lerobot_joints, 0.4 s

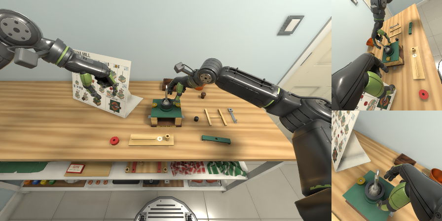R joints 83 36 -75 98 71 -60 58, 545 -29 140, -10 39 -91, 97 25 0, 61, tips 15 9 124, 24 84 125, 7 85 125, -10 40 66, -21 39 59. L joints 102 63 -76 106 115 -77 -18, 430 213 244, 0 -1 -100, -43 90 0, 22, tips 15 -21 125, 15 -73 126, 7 -43 74, -10 -40 66, -21 -39 59. Torso joints 408. Base. Head 0 46. Camera 104 2 498, 70 0 -72, 0 -100 0
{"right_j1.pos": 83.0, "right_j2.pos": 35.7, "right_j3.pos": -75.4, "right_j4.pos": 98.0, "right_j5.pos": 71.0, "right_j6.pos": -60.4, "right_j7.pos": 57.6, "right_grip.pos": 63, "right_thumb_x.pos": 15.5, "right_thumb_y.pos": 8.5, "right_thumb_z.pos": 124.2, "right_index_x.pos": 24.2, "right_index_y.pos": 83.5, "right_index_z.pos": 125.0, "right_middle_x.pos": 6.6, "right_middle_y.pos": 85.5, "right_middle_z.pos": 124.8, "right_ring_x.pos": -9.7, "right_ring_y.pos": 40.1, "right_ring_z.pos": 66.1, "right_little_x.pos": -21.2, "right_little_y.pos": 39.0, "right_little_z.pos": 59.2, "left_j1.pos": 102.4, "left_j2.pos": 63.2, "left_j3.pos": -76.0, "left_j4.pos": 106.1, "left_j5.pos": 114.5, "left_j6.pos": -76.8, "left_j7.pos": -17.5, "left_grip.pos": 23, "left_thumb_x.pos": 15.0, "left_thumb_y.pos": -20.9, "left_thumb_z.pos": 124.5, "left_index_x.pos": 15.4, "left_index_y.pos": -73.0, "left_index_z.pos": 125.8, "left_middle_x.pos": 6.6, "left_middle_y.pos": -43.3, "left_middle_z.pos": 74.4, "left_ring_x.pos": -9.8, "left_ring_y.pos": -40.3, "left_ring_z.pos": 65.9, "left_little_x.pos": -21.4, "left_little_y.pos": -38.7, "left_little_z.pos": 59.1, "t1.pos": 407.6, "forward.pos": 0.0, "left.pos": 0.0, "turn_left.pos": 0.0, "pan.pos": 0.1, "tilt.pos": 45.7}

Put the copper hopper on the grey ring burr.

{"right_j1.pos": 82.0, "right_j2.pos": 40.0, "right_j3.pos": -75.9, "right_j4.pos": 99.9, "right_j5.pos": 58.5, "right_j6.pos": -58.5, "right_j7.pos": 62.5, "right_grip.pos": 34, "right_thumb_x.pos": 15.5, "right_thumb_y.pos": 24.3, "right_thumb_z.pos": 124.2, "right_index_x.pos": 24.2, "right_index_y.pos": 71.9, "right_index_z.pos": 125.0, "right_middle_x.pos": 6.4, "right_middle_y.pos": 72.8, "right_middle_z.pos": 125.1, "right_ring_x.pos": -9.8, "right_ring_y.pos": 39.8, "right_ring_z.pos": 66.1, "right_little_x.pos": -20.8, "right_little_y.pos": 38.8, "right_little_z.pos": 59.2, "left_j1.pos": 102.4, "left_j2.pos": 63.2, "left_j3.pos": -76.0, "left_j4.pos": 106.0, "left_j5.pos": 114.5, "left_j6.pos": -76.8, "left_j7.pos": -17.5, "left_grip.pos": 23, "left_thumb_x.pos": 15.3, "left_thumb_y.pos": -20.7, "left_thumb_z.pos": 124.5, "left_index_x.pos": 15.4, "left_index_y.pos": -73.6, "left_index_z.pos": 125.8, "left_middle_x.pos": 6.6, "left_middle_y.pos": -43.4, "left_middle_z.pos": 74.1, "left_ring_x.pos": -9.8, "left_ring_y.pos": -40.2, "left_ring_z.pos": 66.0, "left_little_x.pos": -20.6, "left_little_y.pos": -38.9, "left_little_z.pos": 58.4, "t1.pos": 407.5, "forward.pos": 0.0, "left.pos": 0.0, "turn_left.pos": 0.0, "pan.pos": 0.1, "tilt.pos": 45.7}
